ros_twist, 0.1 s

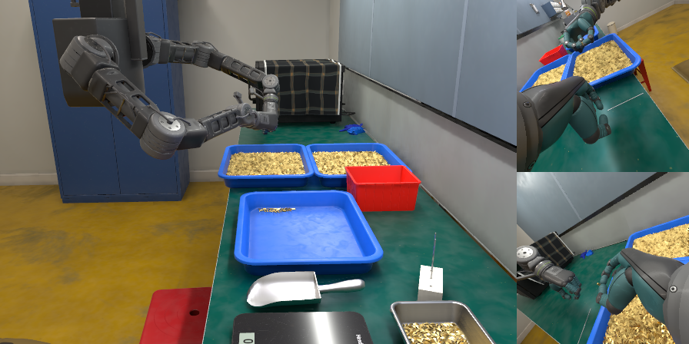R 501 167 136, -19 87 -46, 98 22 1, 0, tips 18 38 106, 21 52 108, 7 45 63, -10 43 56. L 480 342 57, -16 -5 -99, -24 97 -1, 5, tips 18 -33 106, 18 -62 108, 6 -44 74, -10 -40 66. Base. Camera 676 -1495 488, -12 95 -31, 99 11 -2

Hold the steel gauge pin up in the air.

right_twist: {linear: {x: 0.038, y: -0.057, z: 0.031}, angular: {x: 0.70, y: 0.17, z: -0.05}}
right_gripper: {position: 0.000}
right_thumb: {thumb_x: 0.000, thumb_y: 0.000, thumb_z: 0.000}
right_index: {index_x: 0.000, index_y: 0.000, index_z: 0.000}
right_middle: {middle_x: 0.000, middle_y: 0.000, middle_z: 0.000}
right_ring: {ring_x: 0.000, ring_y: 0.000, ring_z: 0.000}
left_twist: {linear: {x: 0.028, y: -0.047, z: -0.049}, angular: {x: 0.00, y: 0.00, z: 0.00}}
left_gripper: {position: 0.005}
left_thumb: {thumb_x: 0.000, thumb_y: 0.000, thumb_z: 0.000}
left_index: {index_x: 0.000, index_y: 0.000, index_z: 0.000}
left_middle: {middle_x: 0.000, middle_y: 0.000, middle_z: 0.000}
left_ring: {ring_x: 0.000, ring_y: 0.000, ring_z: 0.000}
cmd_vel: {linear: {x: 0.000, y: 0.000}, angular: {z: 0.00}}
